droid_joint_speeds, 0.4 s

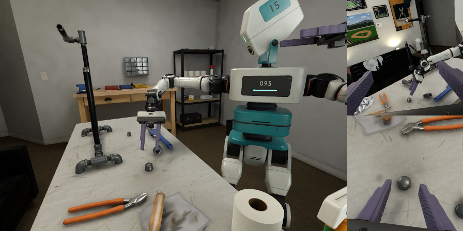R joints 61 96 -70 109 -85 47 -8, 469 -451 89, 53 19 -82, 34 -94 0, 54. L joints 72 40 1 137 -74 73 23, 268 64 521, 28 -96 -7, -96 -28 -9, 128. Torso joints 252. Camera 1055 -62 424, -88 -40 -26, -41 91 -2

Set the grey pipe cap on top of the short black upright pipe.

[0.01, -0.13, 0.04, -0.09, -0.07, 0.06, 0.05, 0.58, 0.00, 0.00, 0.00, 0.00, 0.00, 0.00, 0.00, 0.00, 0.000]
